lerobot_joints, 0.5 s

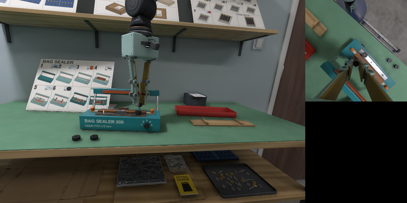R joints 44 29 114 0 37 -167, 514 -470 111, 0 0 -100, 84 54 0, 22. Torso joints 25. Base. Camera 540 101 237, -14 -96 -23, -99 13 4
{"j1.pos": 44.2, "j2.pos": 29.3, "j3.pos": 113.8, "j4.pos": 0.0, "j5.pos": 37.1, "j6.pos": -167.2, "grip.pos": 13, "t1.pos": 25.2, "forward.pos": 0.0, "left.pos": 0.0, "turn_left.pos": 0.0}

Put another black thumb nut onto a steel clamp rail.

{"j1.pos": 44.2, "j2.pos": 29.9, "j3.pos": 114.2, "j4.pos": 0.0, "j5.pos": 36.1, "j6.pos": -167.1, "grip.pos": 9, "t1.pos": 25.2, "forward.pos": -0.2, "left.pos": 0.0, "turn_left.pos": 0.0}
